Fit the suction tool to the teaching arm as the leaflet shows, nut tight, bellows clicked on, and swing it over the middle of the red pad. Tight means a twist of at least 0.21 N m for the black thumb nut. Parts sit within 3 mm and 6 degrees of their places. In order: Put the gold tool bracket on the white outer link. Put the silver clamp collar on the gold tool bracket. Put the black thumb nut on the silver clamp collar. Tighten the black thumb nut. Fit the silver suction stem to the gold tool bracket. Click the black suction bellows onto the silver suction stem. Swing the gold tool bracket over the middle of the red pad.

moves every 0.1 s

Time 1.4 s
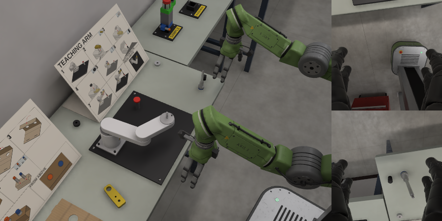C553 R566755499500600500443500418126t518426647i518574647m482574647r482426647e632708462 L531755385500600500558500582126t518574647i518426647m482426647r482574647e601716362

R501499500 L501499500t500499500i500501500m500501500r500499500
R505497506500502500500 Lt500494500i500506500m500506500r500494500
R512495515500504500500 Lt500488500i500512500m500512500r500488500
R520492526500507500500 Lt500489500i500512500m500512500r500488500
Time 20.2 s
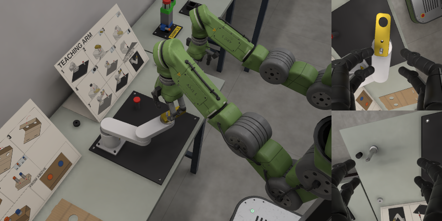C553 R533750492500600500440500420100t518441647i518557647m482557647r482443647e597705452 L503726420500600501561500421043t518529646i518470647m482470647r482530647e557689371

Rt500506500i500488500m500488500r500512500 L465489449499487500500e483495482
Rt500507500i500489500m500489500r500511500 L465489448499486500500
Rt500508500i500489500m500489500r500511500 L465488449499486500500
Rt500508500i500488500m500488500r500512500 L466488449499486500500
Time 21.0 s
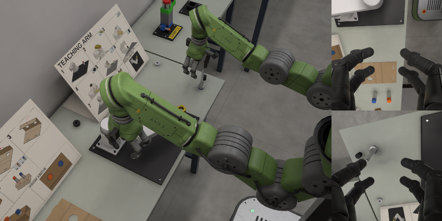C553 R533750491500600500440500420055t518460647i518531647m482531647r482469647e597705452 L473717378501600500587500450043t518529646i518470647m482470647r482530647e541681355

Ri500499500m500499500r500501500 L467489451500486501500
Rt500508499i500485497m500485497r500515497 L468488453500487501500
Rt500502500i500499500m500499500r500501500 L475491462500490501500
Rt500505499i500495499m500495499r500505499 L483492473499493501500
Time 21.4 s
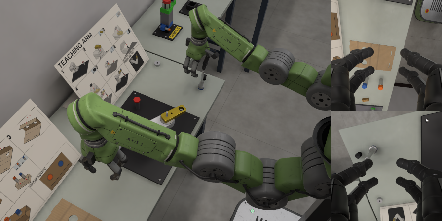C553 R532750491500600500440500420037t518470646i518523646m482523646r482477646e597705452 L459712359501600500594499467043t518529646i518470647m482470647r482530647e531675347

Rt500502500i500506501m500506501r500494501 L492496486
hold
hold
hold
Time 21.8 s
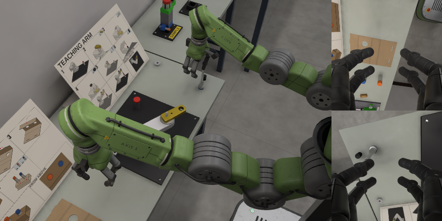C553 R532750491500600500440500420040t518472646i518528647m482528647r482472647e597705452 L457712355501600500595499469043t518529646i518470647m482470647r482530647e529674345

hold
hold
hold
L502499501
hold
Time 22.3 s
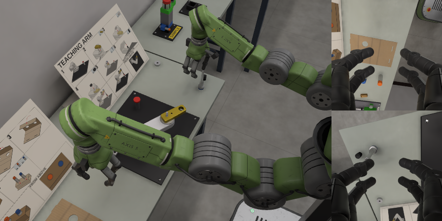C553 R532750491500600500440500420040t518472646i518528647m482528647r482472647e597705452 L457712355500600500595499469043t518529646i518470647m482470647r482530647e529674346

hold
hold
B501500500
B507494500
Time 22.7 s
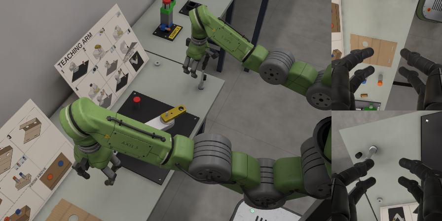C553 R532750491500600500440500420040t518472646i518528647m482528647r482472647e597705452 L457712355500600500595500469043t518529646i518470647m482470647r482530647e529674346

B517484500
L501500503500499500500 B528473500
L500500509 B536465500
L499500509499500500500 B540461500
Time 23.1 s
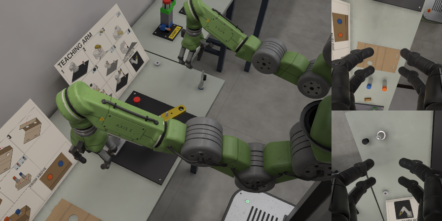C553 R527750507500600500439500420040t518472646i518529647m482529647r482472647e592705465 L452712371500600500595500470043t518529646i518470647m482470647r482530647e525674359

B540461500
B536466500
B527475500
B515486500
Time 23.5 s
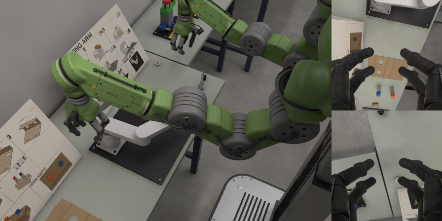C553 R520751527500600499439499420040t518472646i518528647m482529647r482471647e585705484 L445712391500600499595499470043t518529646i518470647m482470647r482530647e518674378

L504499491
hold
hold
hold
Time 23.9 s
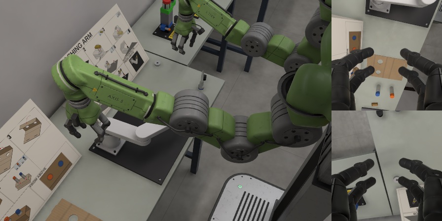C553 R521749524500600500440500420040t518472646i518529647m482529647r482471647e585705486 L446711388500600500595500470043t518529646i518470647m482470647r482530647e518674380

hold
hold
hold
hold
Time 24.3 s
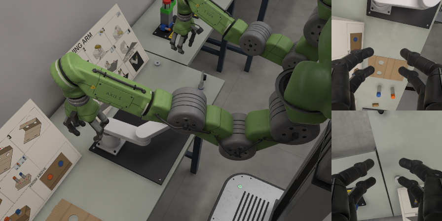C553 R520750526500600500439500420040t518472646i518529647m482529647r482471647e585705486 L445712391500600499595499470043t518529646i518470647m482470647r482530647e518674380

hold
hold
R498502500500490500500 L501499487500497500500
R494505502500479500500 L499500474500494500500
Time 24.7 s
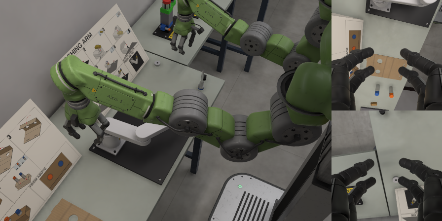C553 R520751526500600500447500415040t518472646i518529647m482529647r482471647e584705486 L445711386500600500596500473043t518529646i518470647m482470647r482530647e518674379

R490507502500468500500 L498500459500492500500
R488508502500461500500 L499500451500490500500
R487509501500458501500 L500499456500491500500
R487509501500457501500 L501499468500493500500
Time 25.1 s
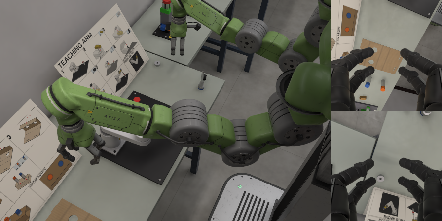C553 R514755527500600499501499400040t518472646i518529647m482529647r482471647e581703488 L444712369500600500599500485043t518529646i518470647m482470647r482530647e518674371

R487509502500456501500 L501498483
R487509504500456501500
R487510504500456501500
R488510503501456501500
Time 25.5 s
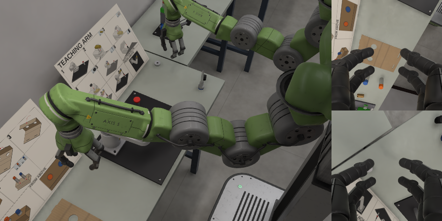C553 R508759528501600499560499420040t518472646i518529647m482529647r482471647e576700489 L444712366500600500599500487043t518529646i518470647m482470647r482530647e517674369

R488509503501456501500
R487508502500456501500
R487508502500456501500
R487509502500456501500
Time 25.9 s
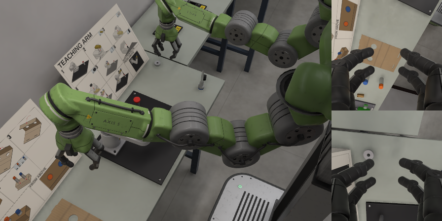C553 R502763529501600500596499473040t518472646i518529647m482529647r482471647e570697491 L444712366500600500599500487043t518529646i518470647m482470647r482530647e517674369

R487510503500456501500
R487510503501456501500
R488510503501457501500
R489512502500460501500
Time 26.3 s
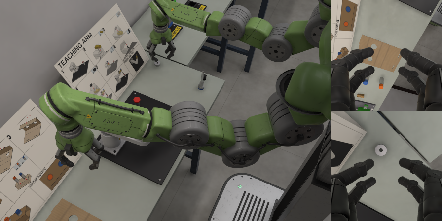C553 R496768530501600500594499535040t518472646i518529647m482529647r482471647e564693493 L444712366500600500599500487043t518529646i518470647m482470647r482530647e517674369

R492516502500471501500
R497520501500484501500
R500514500500494501500
hold
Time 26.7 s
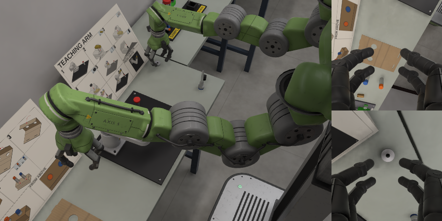C553 R494774530500600500584500554040t518472646i518529647m482529647r482471647e561693495 L444712366500600500599500487043t518529646i518470647m482470647r482530647e517674369

hold
hold
hold
hold
R503499500 L502499501
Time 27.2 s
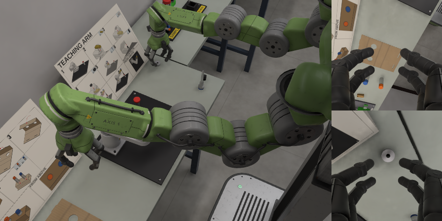C553 R494774530500600500584500554040t518472646i518529647m482529647r482471647e561694495 L444712366500600500599500487043t518529646i518470647m482470647r482530647e517674369

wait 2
R503499500
R503499500
hold
R503505500 L502499501
